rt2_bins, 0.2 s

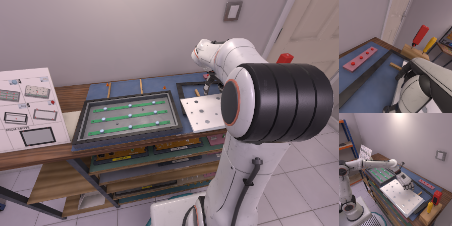R 600 -234 43, 20 0 -98, -1 -100 0, 60, tips 22 11 177, 21 123 179, 9 62 105, -14 57 94, -31 56 84. Base. Head -11 46. Camera 20 140 538, 68 -14 -72, -20 -98 0

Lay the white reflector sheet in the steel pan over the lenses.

0 129 128 134 128 128 128 178 128 142 127 129 116 127 128 128 125 128 128 125 129 128 125 128 128 128 128 128
